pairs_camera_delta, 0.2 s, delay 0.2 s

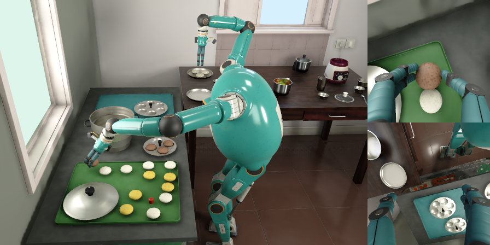R 109 -387 2077, -2 86 51, -16 50 -85, 126, tips 0 -75 146, 12 74 147, -12 74 147. L -434 179 1614, -53 70 47, 29 -37 88, 46, tips 0 33 146, 12 -28 146, -12 -33 146. Base. Camera 1046, 2 -86 -51

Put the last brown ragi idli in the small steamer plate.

R: position x=+0 y=+0 z=+0 | L: position x=+82 y=-26 z=+38 rotation rx=+0.0 ry=+13.8 rz=+7.3 grip=-15 thumb thumb_x=+0 thumb_y=-2 thumb_z=-1 index index_x=+0 index_y=+0 index_z=+0 middle middle_x=+0 middle_y=+3 middle_z=-1 | base forward=+0 left=+0 turn_left=+0.0
